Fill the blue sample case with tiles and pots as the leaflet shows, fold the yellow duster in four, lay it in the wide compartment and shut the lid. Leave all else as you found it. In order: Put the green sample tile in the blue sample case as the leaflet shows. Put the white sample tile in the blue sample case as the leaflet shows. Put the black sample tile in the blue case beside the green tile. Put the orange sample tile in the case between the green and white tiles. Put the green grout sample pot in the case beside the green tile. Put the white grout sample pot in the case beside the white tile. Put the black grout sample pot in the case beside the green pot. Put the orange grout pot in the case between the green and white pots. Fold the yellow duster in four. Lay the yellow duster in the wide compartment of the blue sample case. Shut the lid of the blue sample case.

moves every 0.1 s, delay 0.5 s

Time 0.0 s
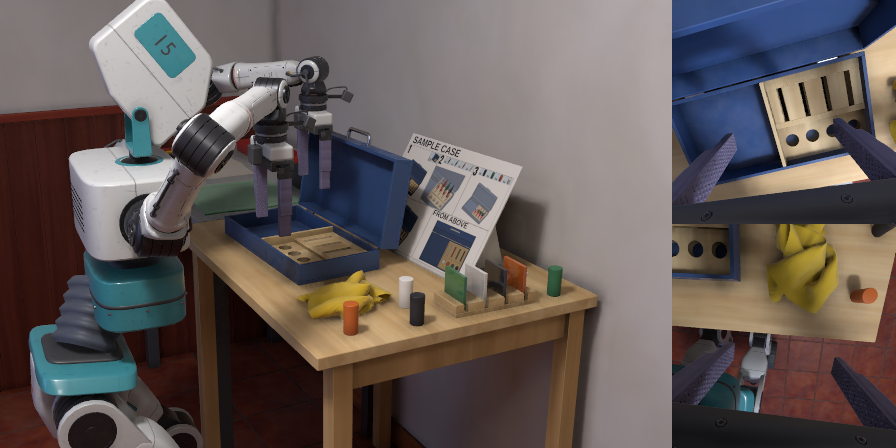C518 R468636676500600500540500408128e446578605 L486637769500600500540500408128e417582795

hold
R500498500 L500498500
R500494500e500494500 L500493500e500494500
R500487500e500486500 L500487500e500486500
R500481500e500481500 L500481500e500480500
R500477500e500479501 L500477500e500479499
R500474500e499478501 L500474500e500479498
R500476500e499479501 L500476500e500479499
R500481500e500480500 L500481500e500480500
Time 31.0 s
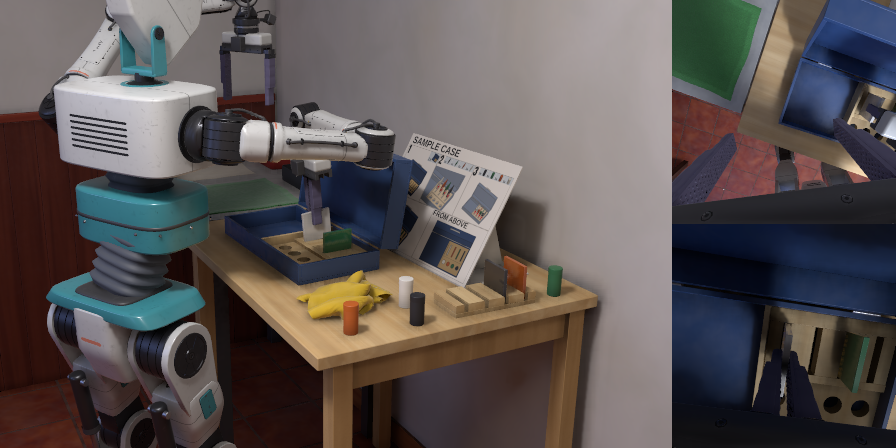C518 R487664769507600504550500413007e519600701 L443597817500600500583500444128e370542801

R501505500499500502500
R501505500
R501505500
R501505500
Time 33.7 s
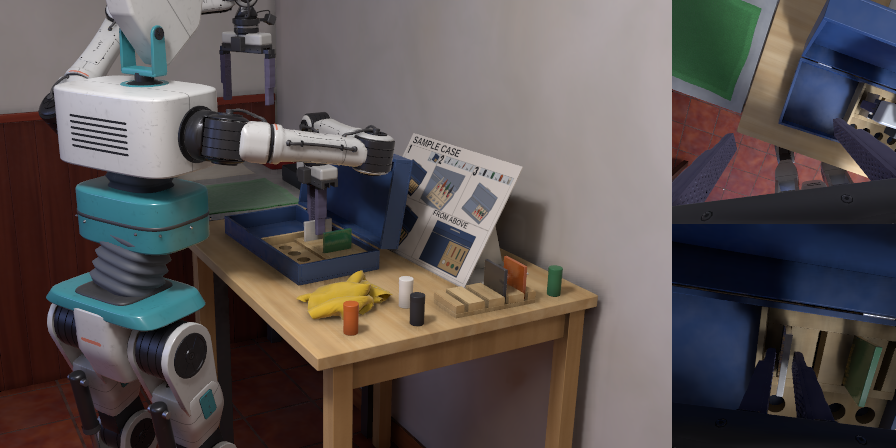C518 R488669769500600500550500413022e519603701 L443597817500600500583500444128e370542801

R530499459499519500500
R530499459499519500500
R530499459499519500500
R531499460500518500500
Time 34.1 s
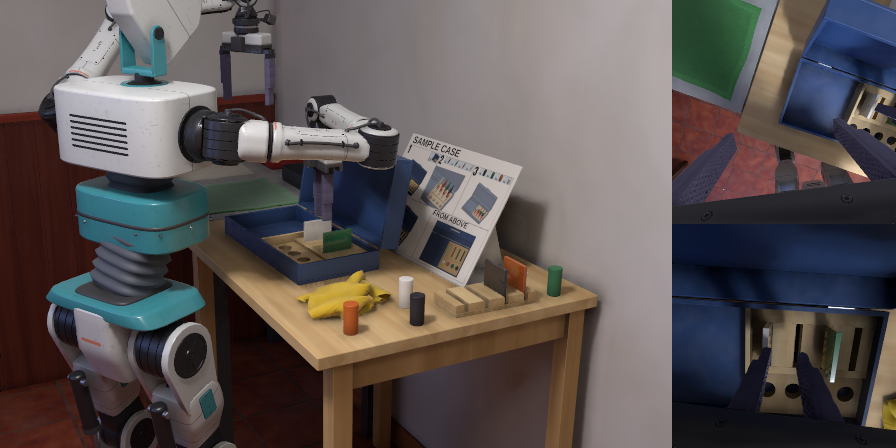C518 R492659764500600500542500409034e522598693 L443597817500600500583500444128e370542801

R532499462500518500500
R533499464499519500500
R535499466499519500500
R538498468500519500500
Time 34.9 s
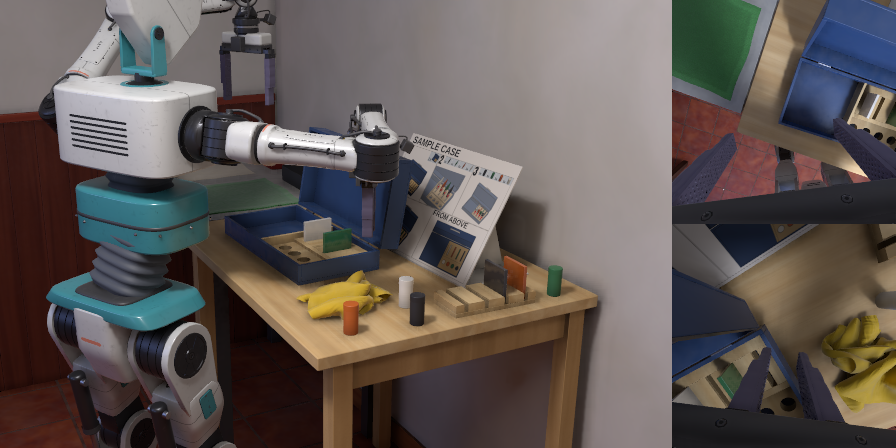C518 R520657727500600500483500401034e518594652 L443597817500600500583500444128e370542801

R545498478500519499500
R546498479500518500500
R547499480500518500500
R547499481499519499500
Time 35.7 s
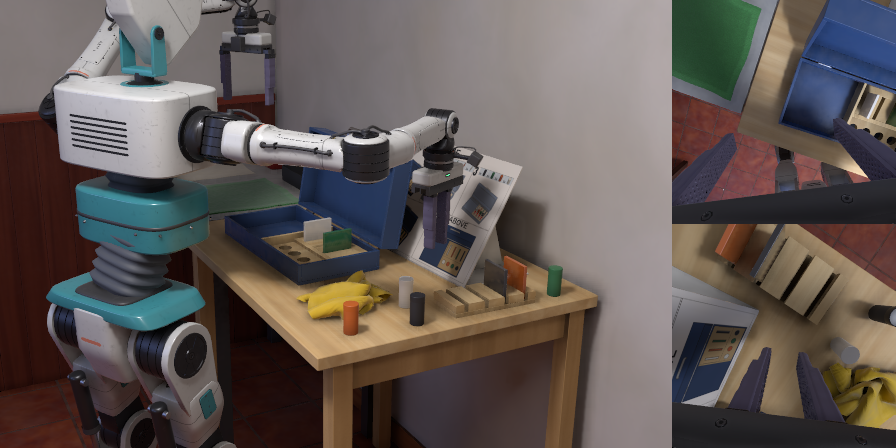C518 R557656704499600500432500426034e514592642 L443597817500600500583500444128e370542801

R516510494499506498500
R507507498
hold
R501500501
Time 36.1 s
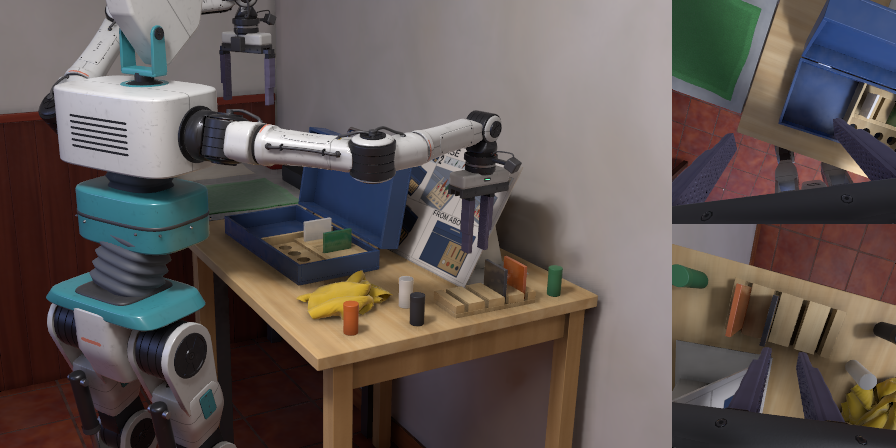C518 R577656696498600500414499448034e518593650 L443597817500600500583500444128e370542801

hold
R500501500500500500500
R500507501
R500513501500499500500
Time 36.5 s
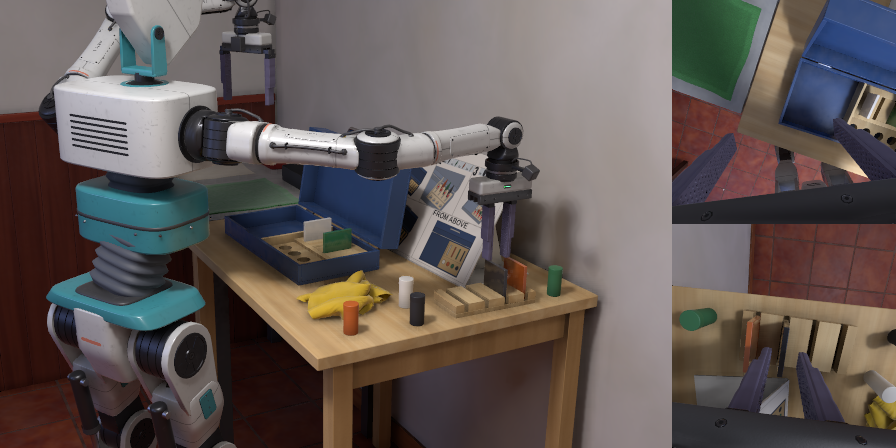C518 R585658692499600500409500458034e520593656 L443597817500600500583500444128e370542801

R500519501500498500500
R500522500500498500500
R500520500
R500515500
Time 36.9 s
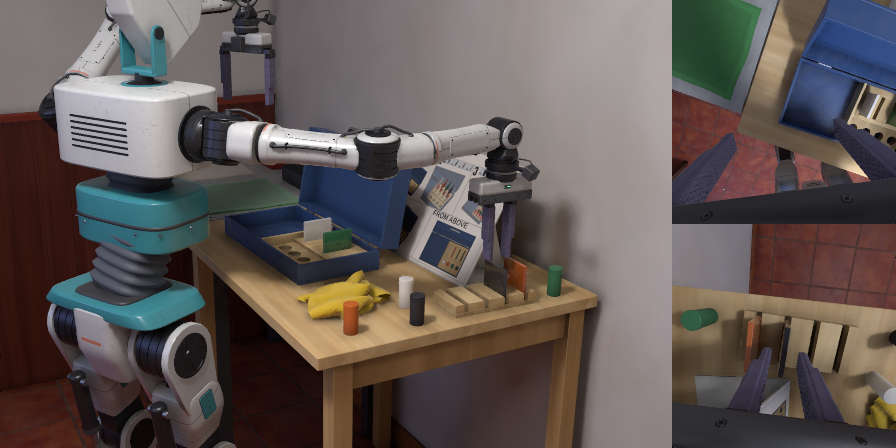C518 R586658692500600500409500458034e520593656 L443597817500600500583500444128e370542801

R500508500
hold
R500500500
R500500500500500500466
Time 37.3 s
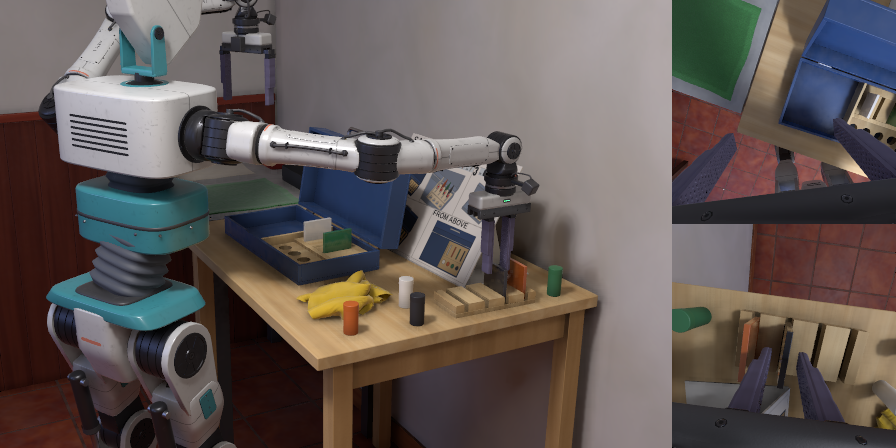C518 R586667692500600500410500456034e520595656 L443597817500600500583500444128e370542801

hold
hold
hold
hold
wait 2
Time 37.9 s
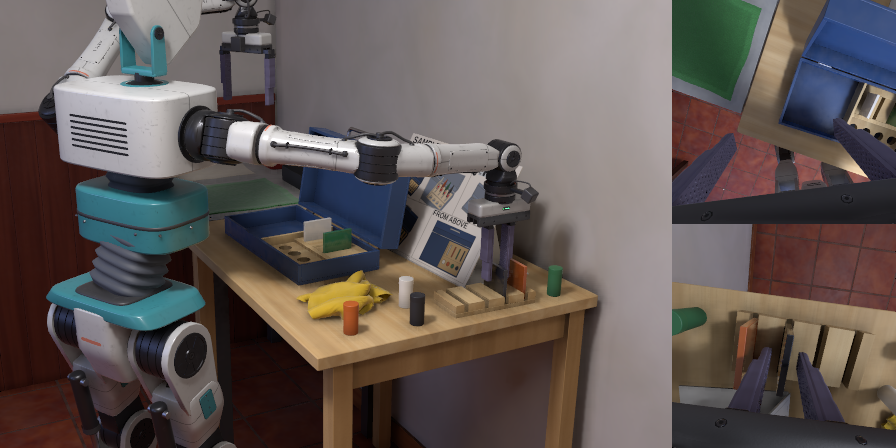C518 R586670692500600500410500456034e520596657 L443597817500600500583500444128e370542801

hold
R500490500
R500479500
R496466502500498500500
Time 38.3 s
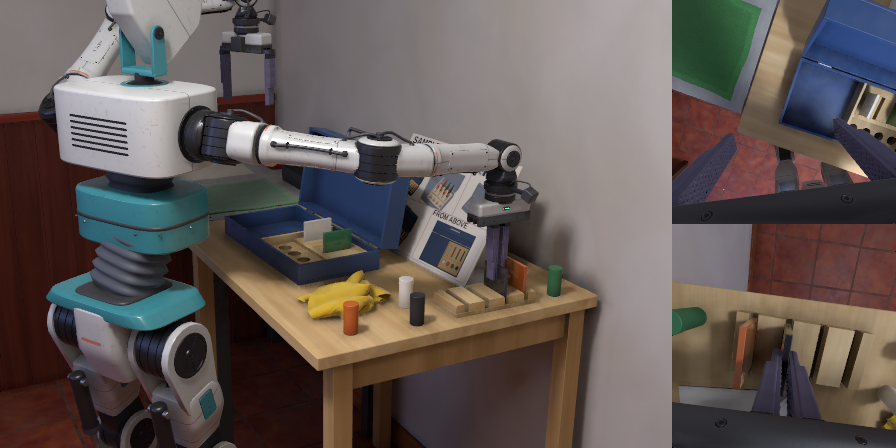C518 R586670692500600500410500456007e520596657 L443597817500600500583500444128e370542801

R490461506500494500500
R480473511500488499500
R471490515500483499500
R467499518500481499500
R467500519500481500500
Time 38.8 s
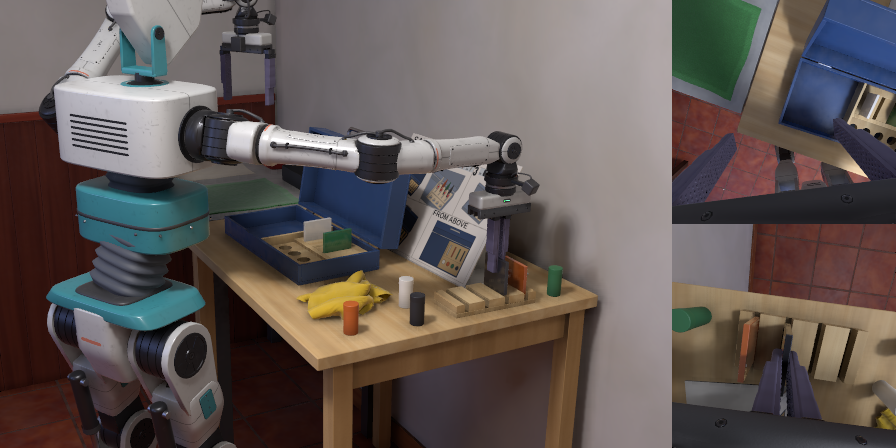C518 R585664693500600500410500456007e520595656 L443597817500600500583500444128e370542801

R467501519499481500500
R467500519499481500500
R467500519500481500500
R468500518500481500500
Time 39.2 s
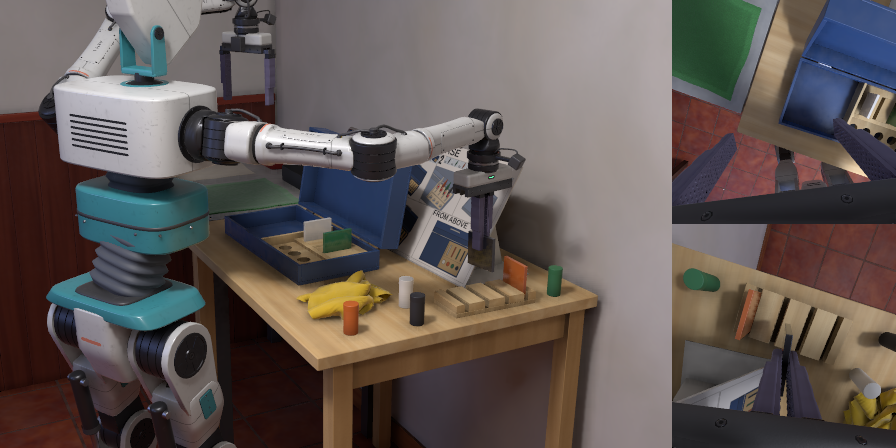C518 R578655697502600500419501442007e518593650 L443597817500600500583500444128e370542801

R468500518500481499500
R468500519500481499500
R467500519500481500500
R467500519500481500500
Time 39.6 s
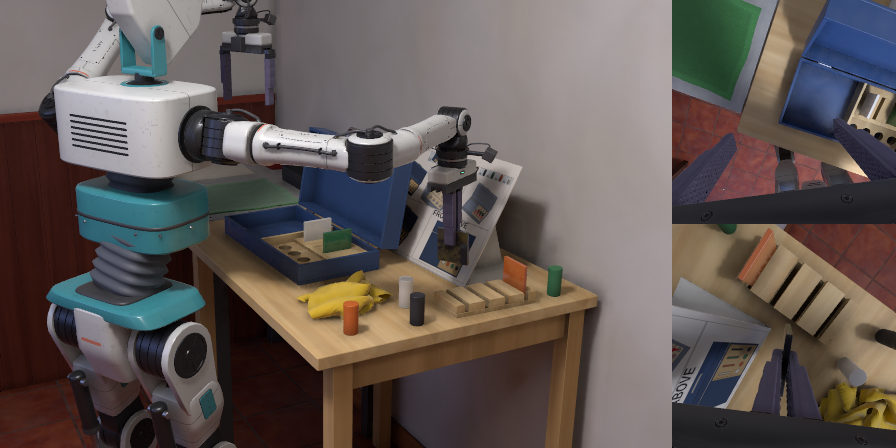C518 R562655706504600499442502419007e516592646 L443597817500600500583500444128e370542801

R468500519500481499500
R468499519499481499500
R467499518499481499500
R467500518500481500500
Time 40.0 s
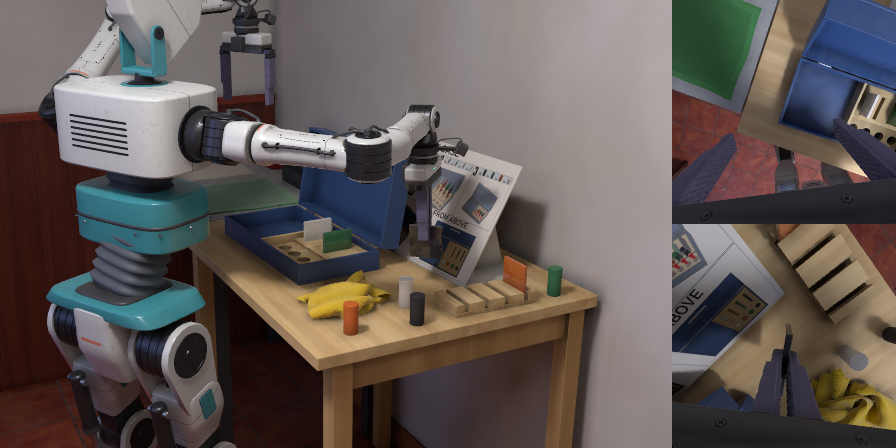C518 R548655714506600500467502405007e515592644 L443597817500600500583500444128e370542801

R467500518500481500500e506500512
R467500519500481499500e507499516
R468500519500481499500
R468500519499481499500
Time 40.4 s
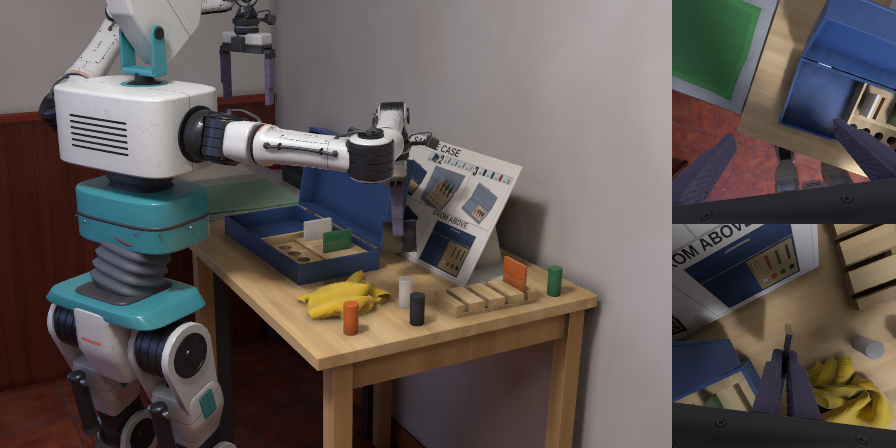C518 R533655722507600501496502400007e516592647 L443597817500600500583500444128e370542801

R469502518499482500500
R473506515500484500500
R483513509500490500500
R494518503
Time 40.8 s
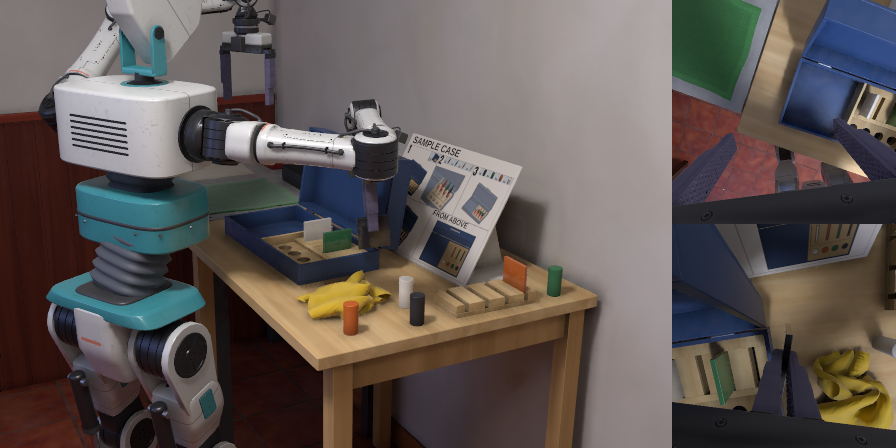C518 R519655730508600503525501403007e518593652 L443597817500600500583500445128e370542801

R500512501
R500504500
hold
hold
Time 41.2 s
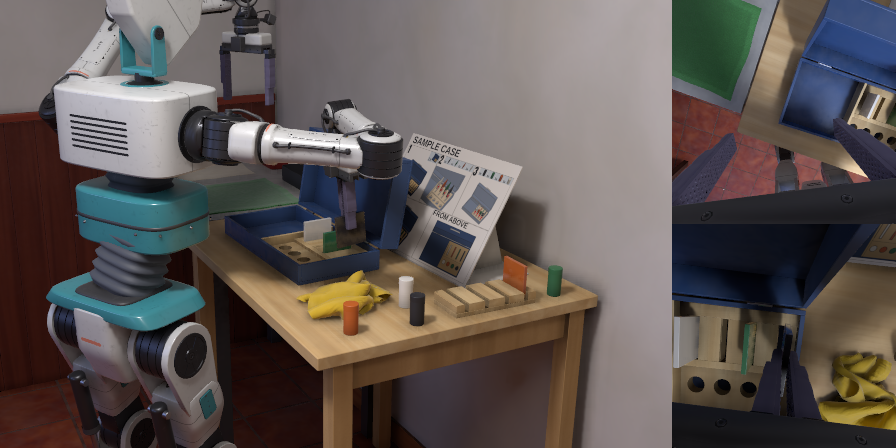C518 R507657737508600504548500413007e521595661 L443597817500600500583500444128e370542801

hold
R500502500
R499504500
R498505500
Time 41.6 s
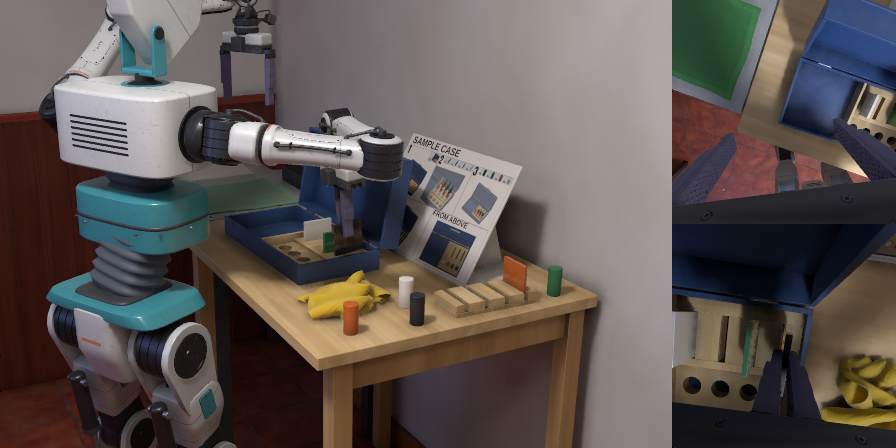C518 R506661738508600504549500413007e521596662 L443597817500600500583500444128e370542801

R498504500
R499504499
R499504499
R499504499500500501500
R500504500499500503500
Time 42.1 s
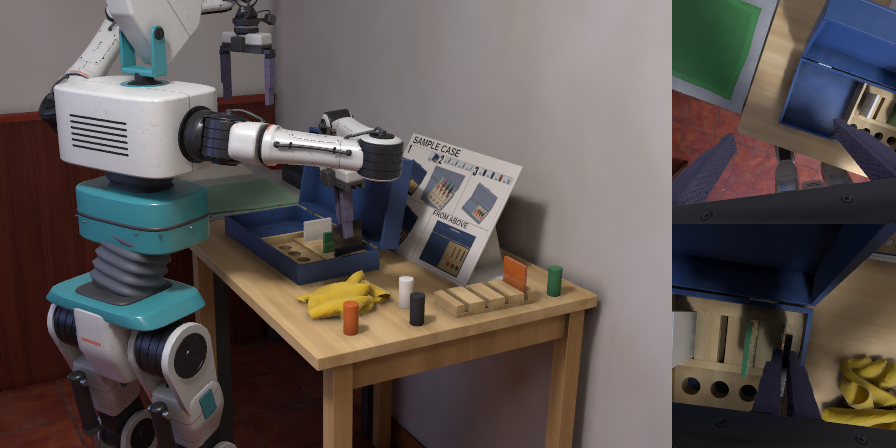C518 R506662738508600504549500413007e521596662 L443597817500600500583500444128e370542801

R501504501498500504500
R501505501498500503500
R502505501498500503500
R502505501
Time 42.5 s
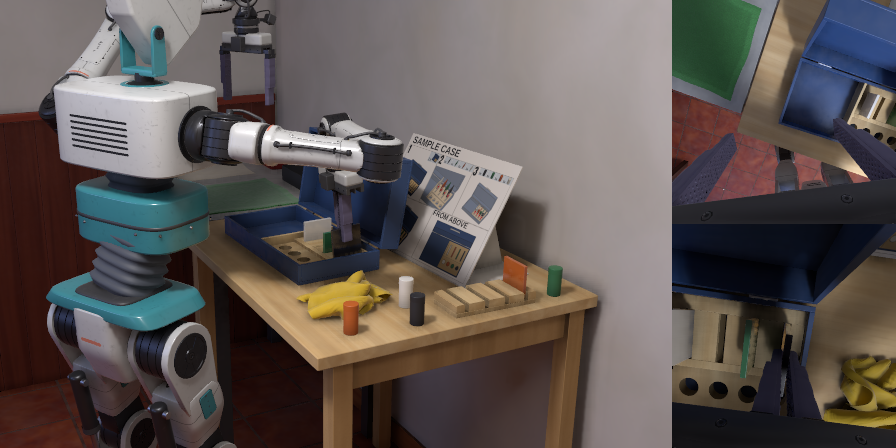C518 R505664737508600504549500413007e521597662 L443597817500600500583500444128e370542801

R501505501499500502500
R500505500
R500504500
R501504500
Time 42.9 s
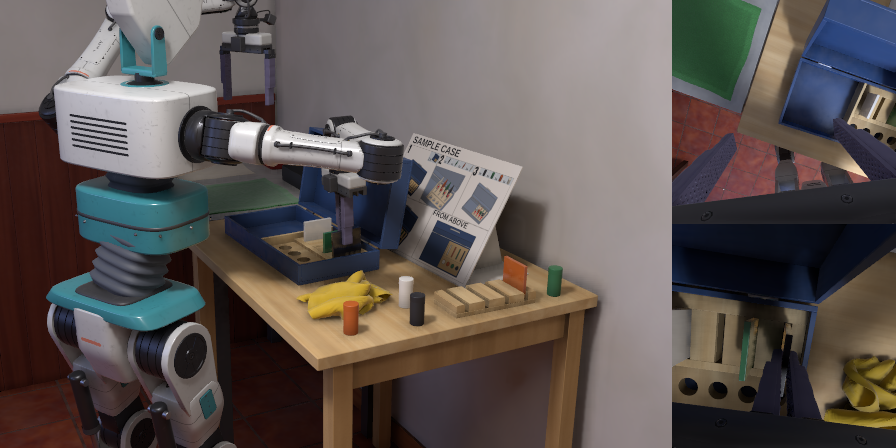C518 R505666737503600502549500413007e521597663 L443597817500600500583500444128e370542801

R500505500
hold
hold
R500502500500500500515
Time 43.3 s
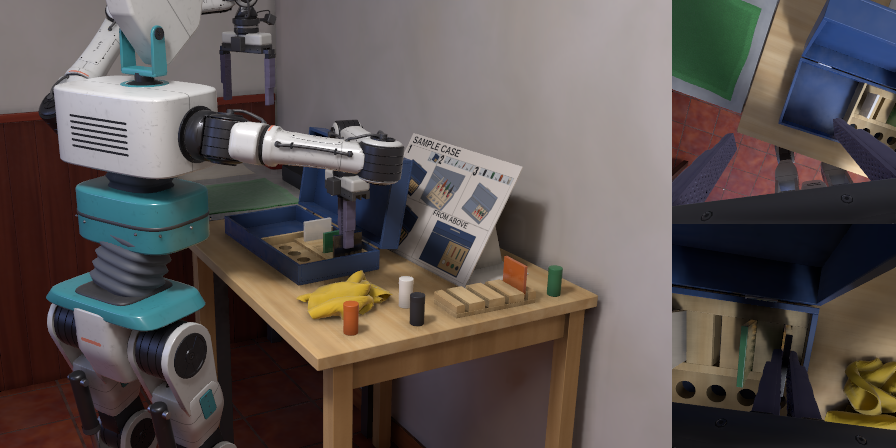C518 R506669738500600500549500413007e521598664 L443597817500600500583500444128e370542801

hold
hold
hold
hold
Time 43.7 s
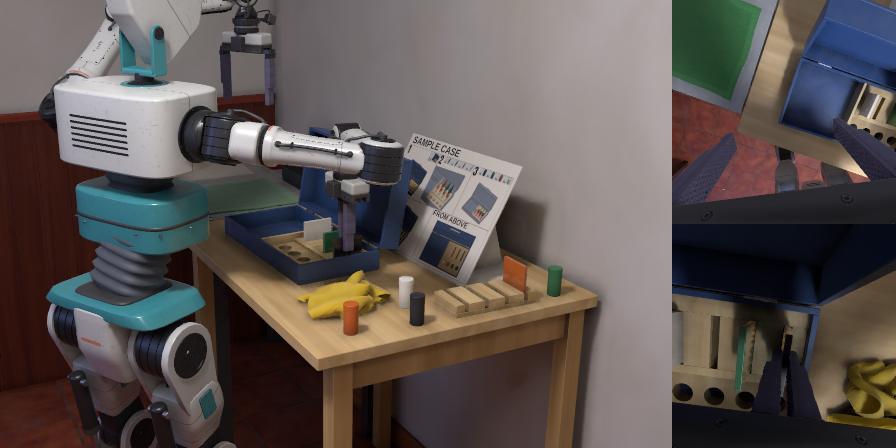C518 R506670738500600500549500413007e521599664 L443597817500600500583500444128e370542801

hold
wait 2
R500490500
R500477500
R500463500
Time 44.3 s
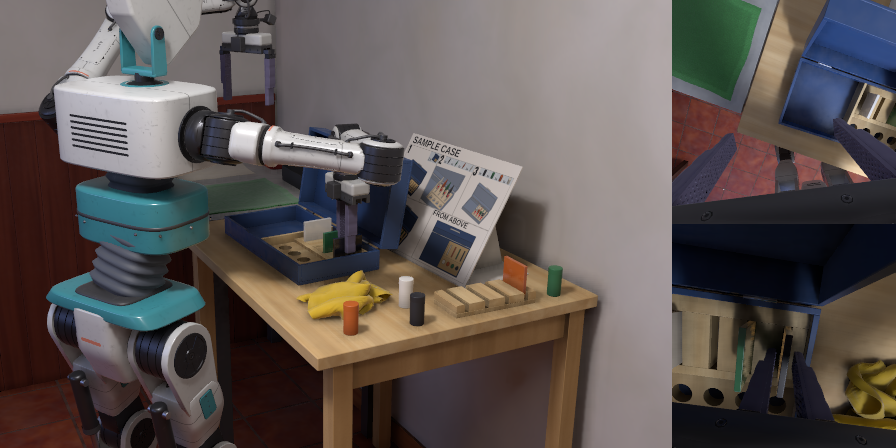C518 R506671738500600500549500413022e521599664 L443597817500600500583500444128e370543801

R502453499500501500512
R510452495500505500500
R519458491499510499500
R529475487499515499500
R535491485499518498500
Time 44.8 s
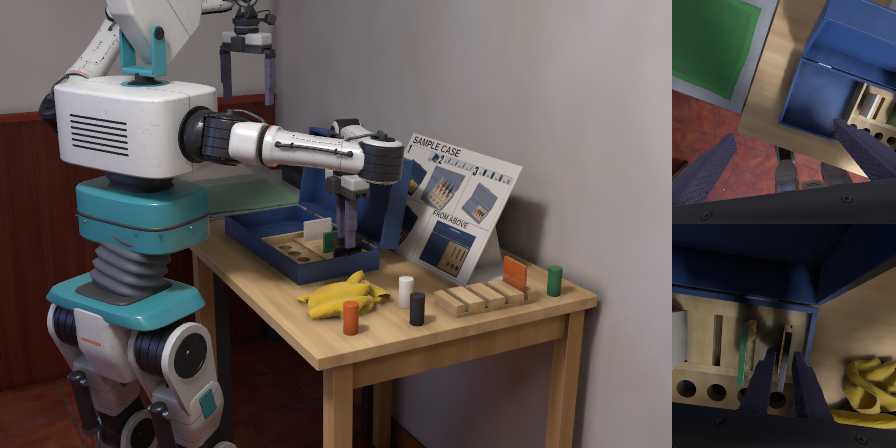C518 R506666738500600500549500413022e522598664 L443597817500600500583500444128e370542801

R538499483499519498500
R538500483499519498500
R537500483499519498500
R537500484499519498500
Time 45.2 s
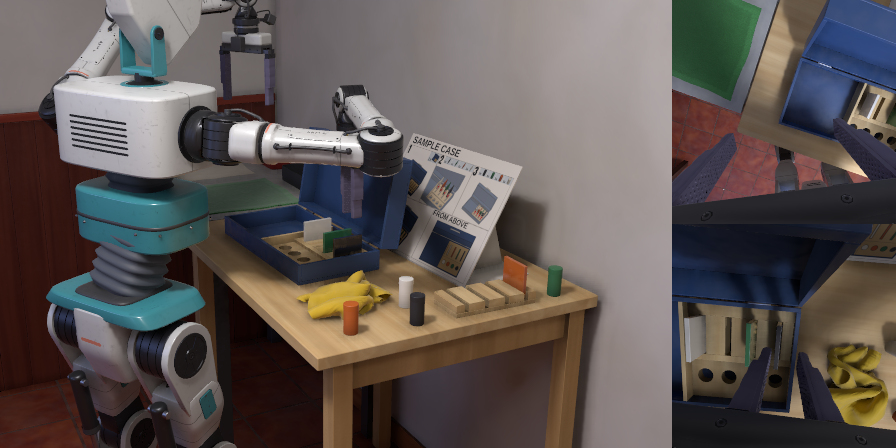C518 R510646736501600500542500409034e521593663 L443597817500600500583500444128e370542801

R537500484500520497500e498497492
R537501483500520497500e499497493
R537500483499519498500e500498497
R537500483499519498500e500500500
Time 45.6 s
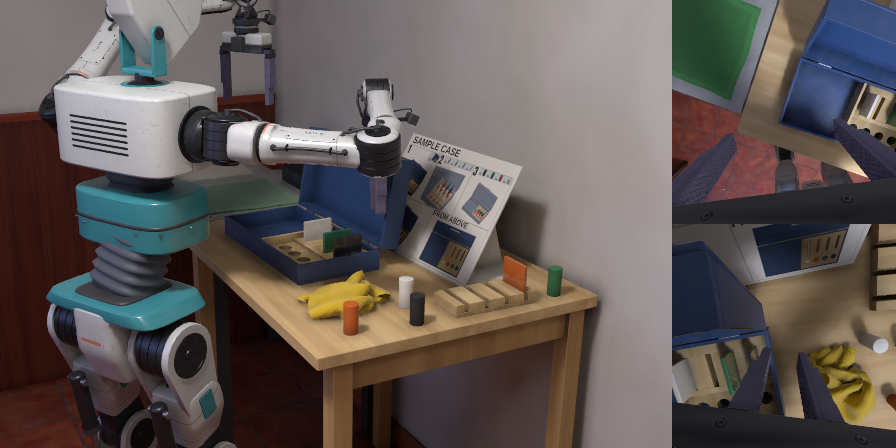C518 R526644729503600498516498401034e520592656 L443597817500600500583500444128e370542801

R538500484499519497500e502500502
R537500484499519497500e502500504
R537500484499519498500e502500506
R537500483499519498500e503500507
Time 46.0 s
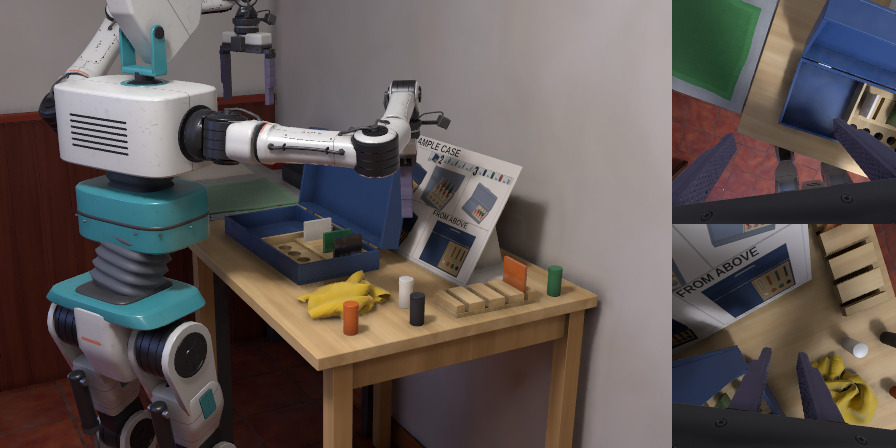C518 R542644722505600497486497401034e519591653 L443597817500600500583500444128e370542801

R537500483499519497500e503499509
R537500484499519497500
R537500484500519497500
R537500484500519497500
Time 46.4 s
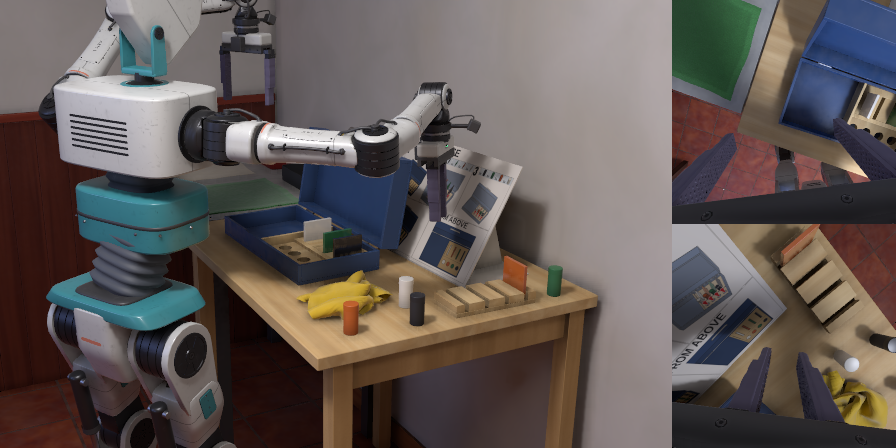C518 R558644714506600493458497409034e519591654 L443597817500600500583500444128e370542801

R537500484499519497500
R536503485499519497500
R531517487499516498500
R525531489499512498500
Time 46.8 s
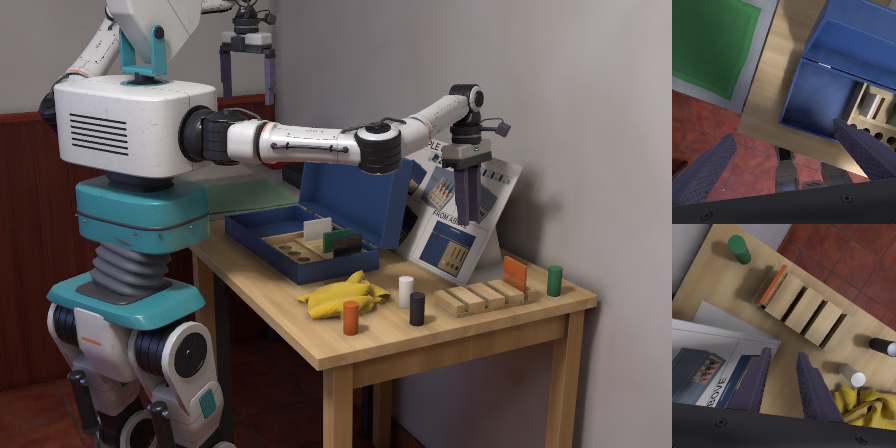C518 R575644707506599490433497426034e521591659 L443597817500600500583500444128e370542801

R515533494499507498500
R506526499
R502514501
hold
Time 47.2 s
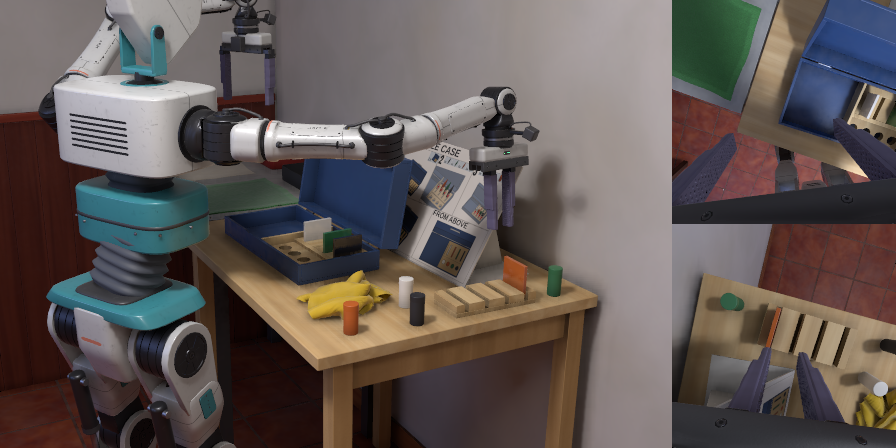C518 R590645700506599488415499448034e523590670 L443597817500600500583500444128e370542801

hold
hold
R500507500
R501514500500499500500
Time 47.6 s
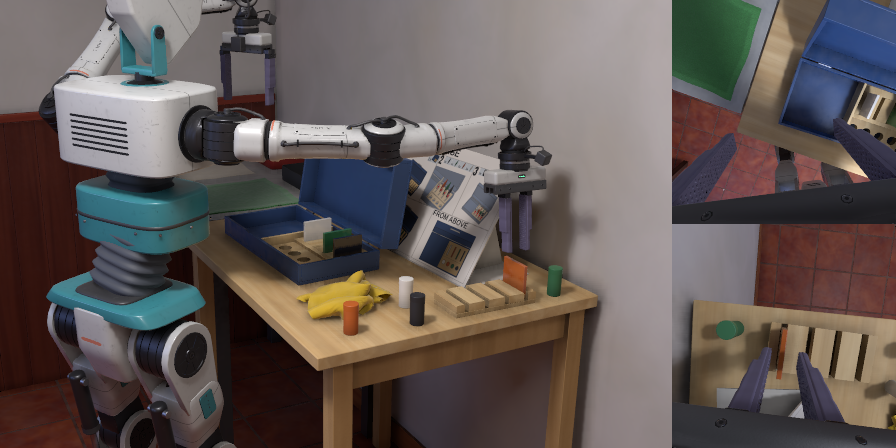C518 R597657697505599486409499459034e523593679 L443597817500600500583500444128e370542801

R501519501
R500521501
R501519501
R501516500
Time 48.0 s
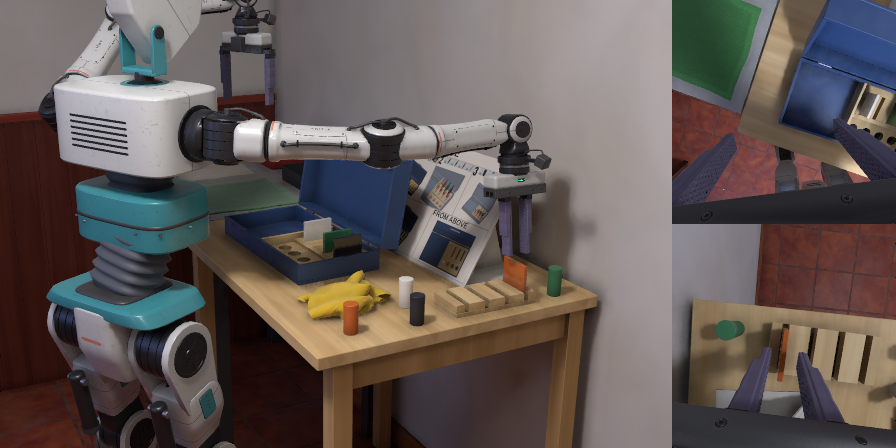C518 R597658697506599486409500459034e523594679 L443597817500600500583500444128e370542801

R500509500
hold
hold
R500500500500500500466
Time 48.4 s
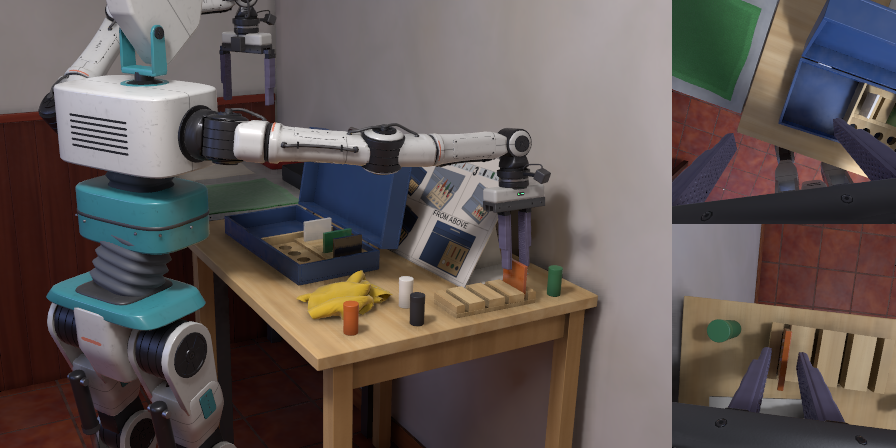C518 R597667697506599486409500458034e523597680 L443597817500600500583500444128e370542801

hold
hold
hold
hold
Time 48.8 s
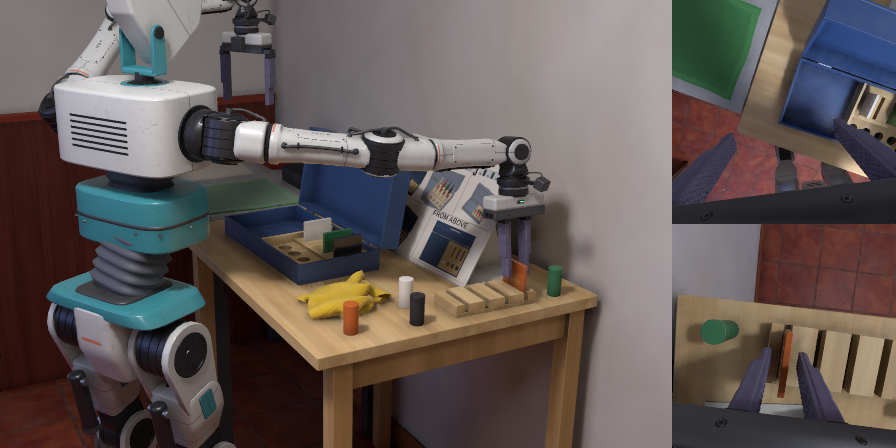C518 R598670697506599486409500458034e523598681 L443597817500600500583500444128e370542801

hold
hold
hold
R500490500
R500479500
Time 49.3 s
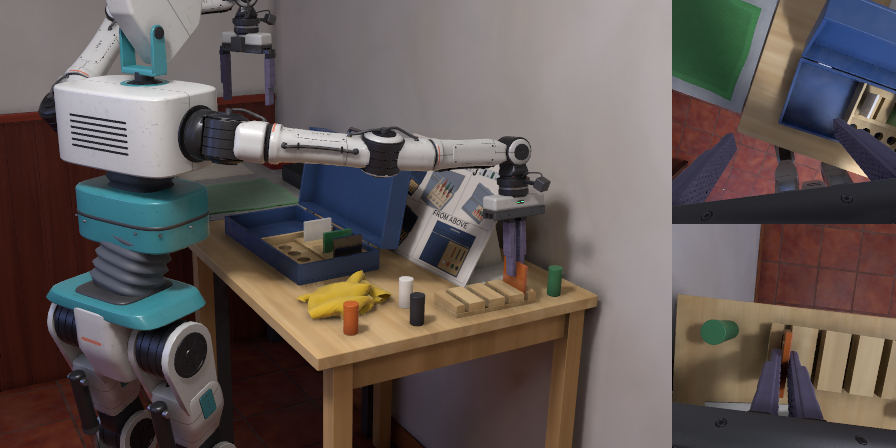C518 R598670697506599486409500458007e523599681 L443597817500600500583500444128e370542801

R500464500
R499454500
R495449501500498500500
R489452502500495499500
R480467505500492499500
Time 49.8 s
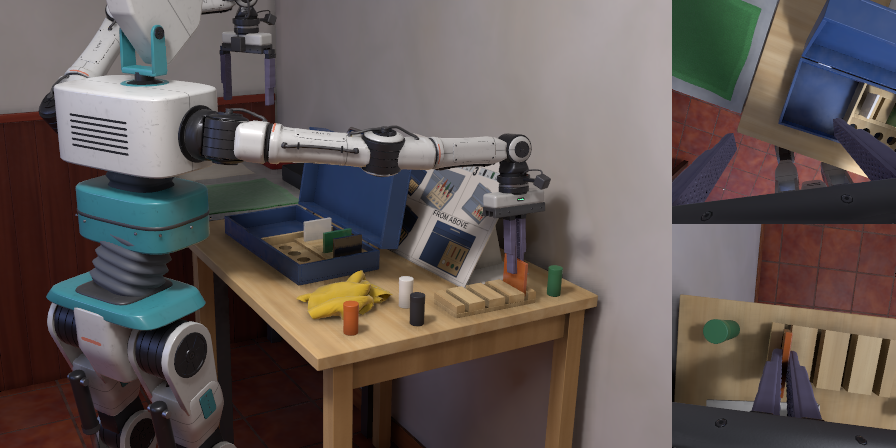C518 R598667697506599486409500458007e523598681 L443597817500600500583500444128e370542801

R471483507500489500500
R466491509500487500500
R459496511500484500500
R453500512500482500500
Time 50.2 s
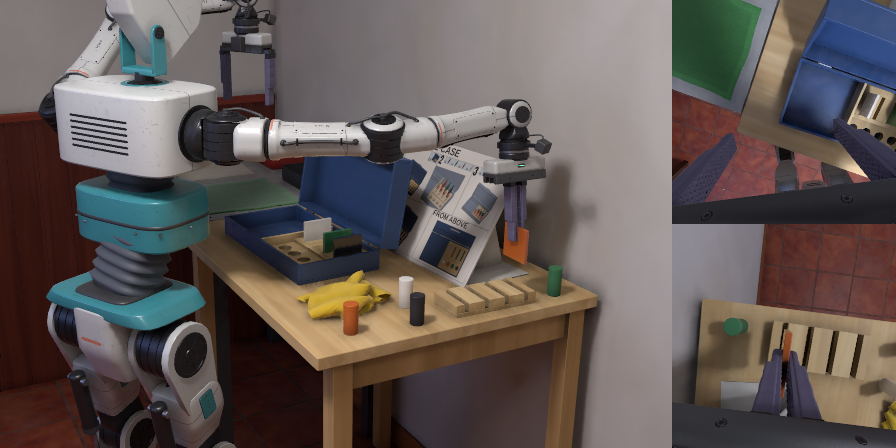C518 R596647698507599487410500456007e523591678 L443597817500600500583500444128e370542801

R451501512499481501500
R452501513499481501500
R453501515500481501500
R453501516500481500500
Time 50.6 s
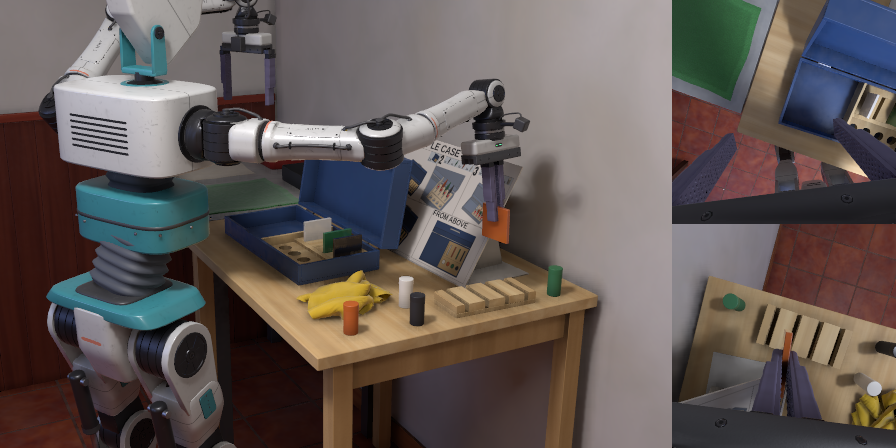C518 R584640701511599488419502441007e521590662 L443597817500600500583500444128e370542801

R454500518500481500500
R455501521500481500500
R457501523500482501500
R458501526500481500500
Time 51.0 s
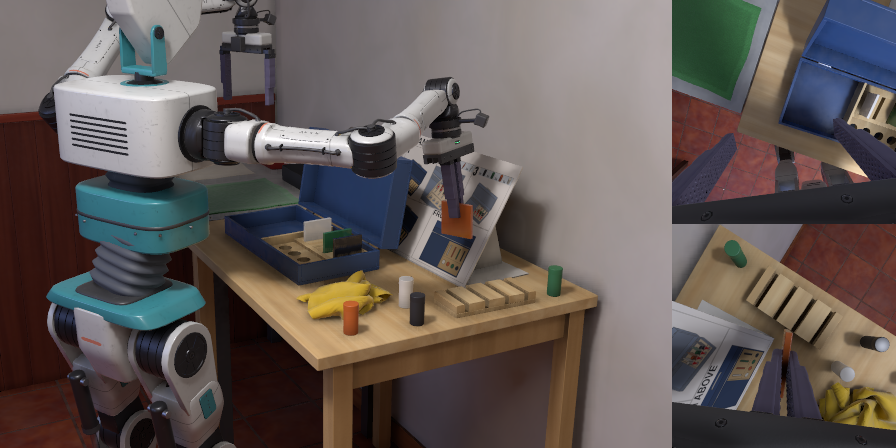C518 R566640705515598490437502423007e517590649 L443597817500600500583500444128e370542801

R459500528499481500500
R461500530499481500500e509499521 Le500501500
R463500532500481500500
R464500534500481500500
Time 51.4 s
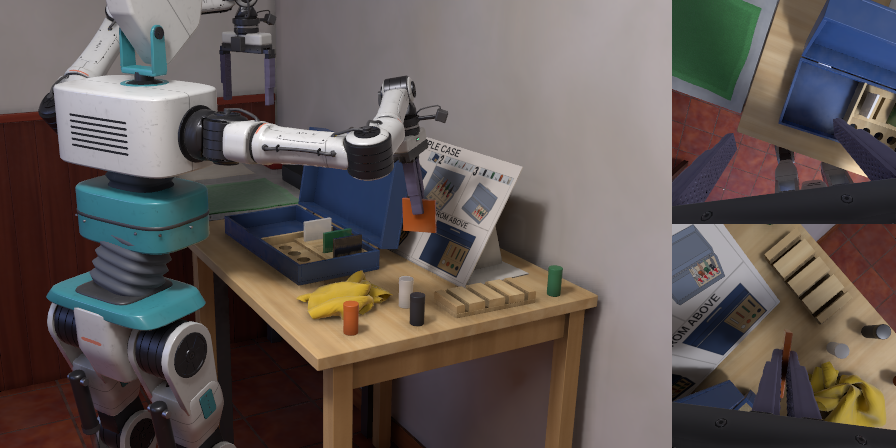C518 R544640714520598495464502407007e515590645 L443597817500600500583500444128e370542801

R465500536500482500500
R466500537500482499500
R466500537500481499500
R465500537500481499500e503497543
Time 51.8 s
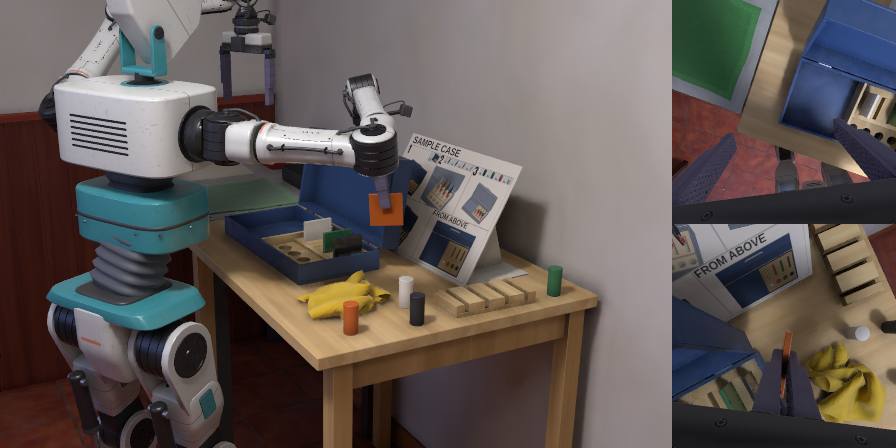C518 R526640726521598500492502400007e518590652 L443597817500600500583500444128e370542801

R466503537500482499500
R469508533500483500500
R477519525500487500500
R486528516501492500500
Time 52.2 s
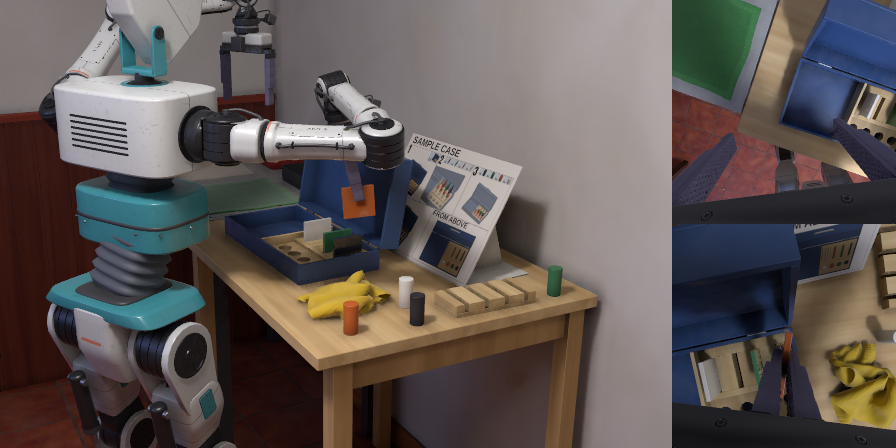C518 R511640742522597505520501402007e522591667 L443597817500600500583500444128e370542801

R493534507501496500500
R497534502
R500529500
R500521500
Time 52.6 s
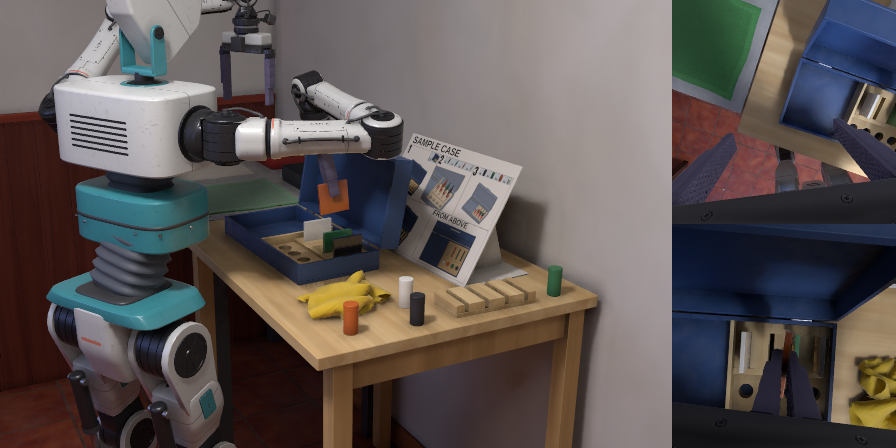C518 R497643756521597510545500411007e523590686 L443597817500600500583500444128e370542801

R500511500
hold
hold
hold
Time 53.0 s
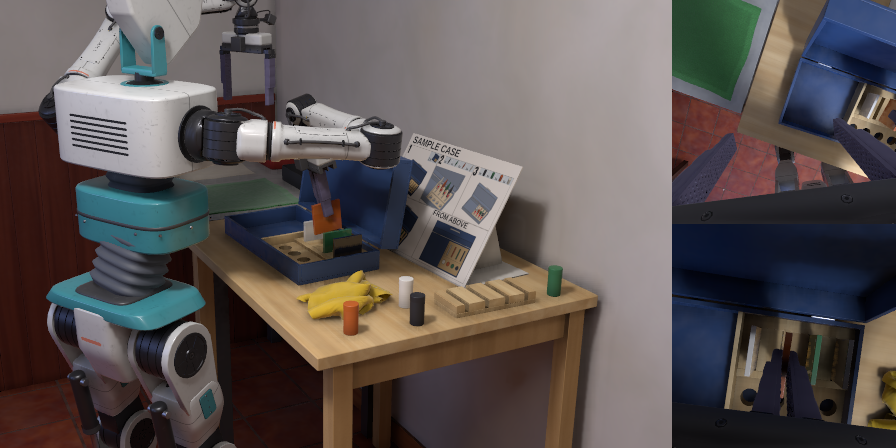C518 R494657759521597512549500413007e522597690 L443597817500600500583500444128e370542801

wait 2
R500502499
R499504499
R499505499
R499504500
R499504499
R498504499499500501500
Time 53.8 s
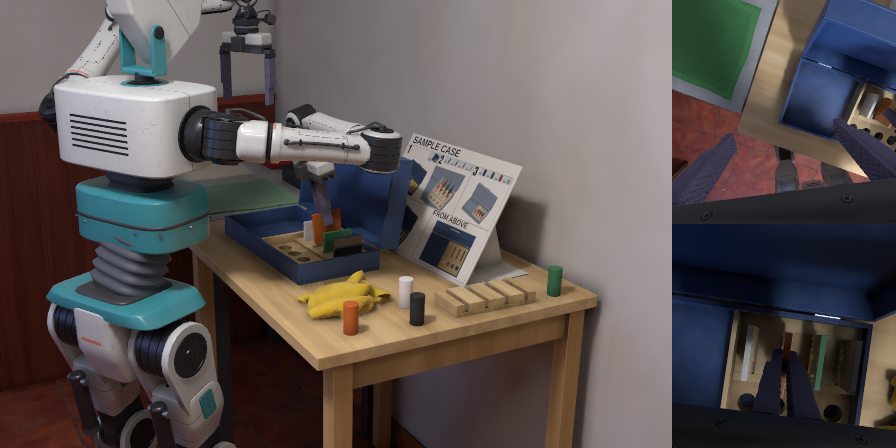C518 R494661759520597512549500413007e522599689 L443597817500600500583500444128e370542801

R499504499499500502500
R501505501498500503500
R502505501498500504500
R502505501498500503500
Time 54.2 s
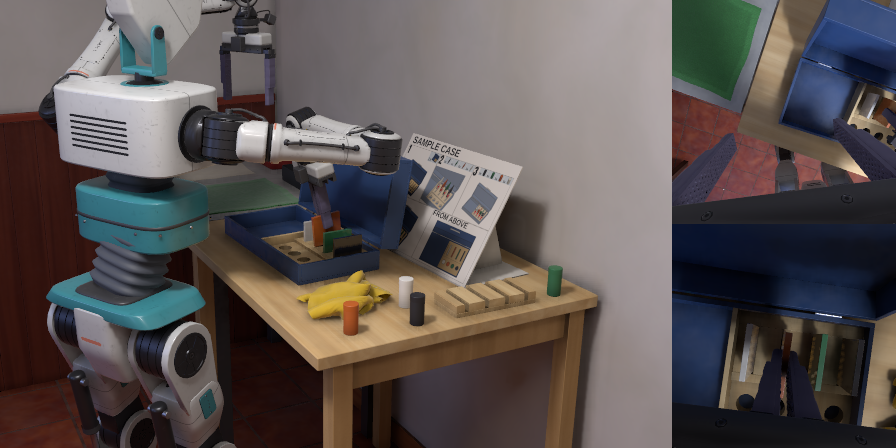C518 R494663759521597512549500413007e522600689 L443597817500600500583500444128e370542801

R501505501499500503500
R500505500499500502500
R501505500499500501500
R501505500
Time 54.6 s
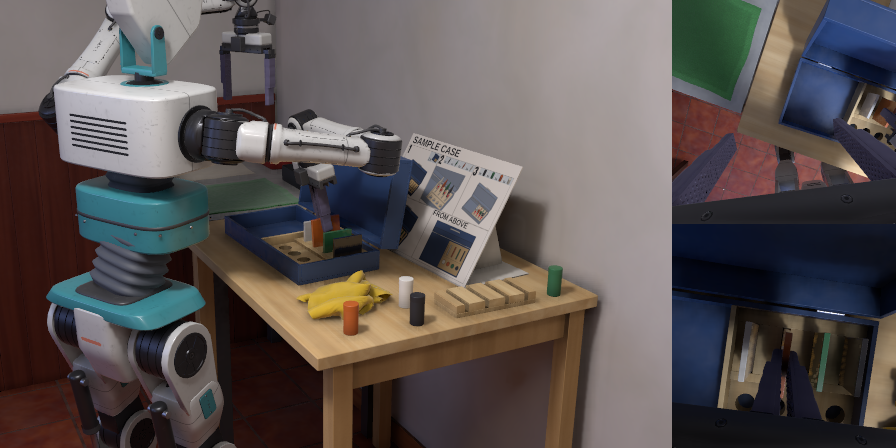C518 R494665759518598510549500413007e522601689 L443597817500600500583500444128e370542801

R501505500
R500504500
R500504500
hold
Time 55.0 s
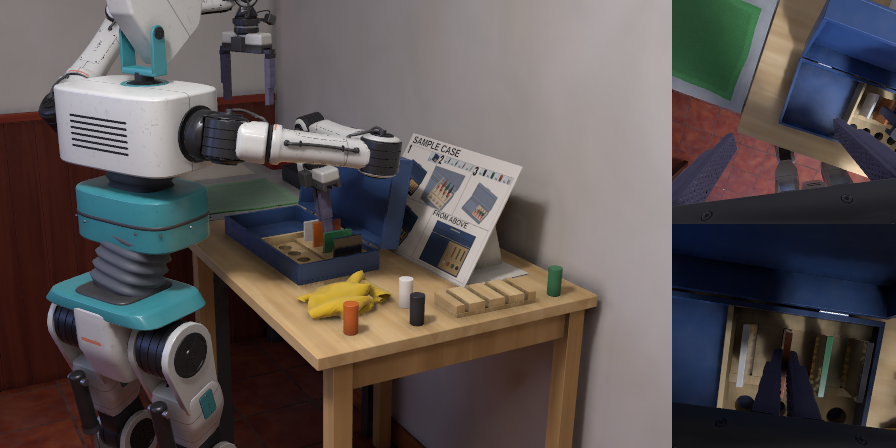C518 R494667759513599508549500413007e522601688 L443597817500600500583500444128e370542801

hold
R500501500500500500515
hold
hold
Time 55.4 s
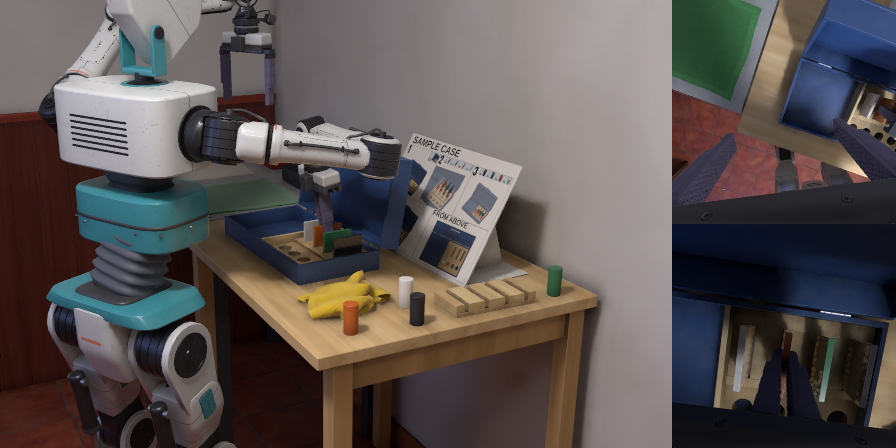C518 R495670759513599507549500413007e522602688 L443597817500600500583500444128e370542801

hold
hold
hold
R500490500
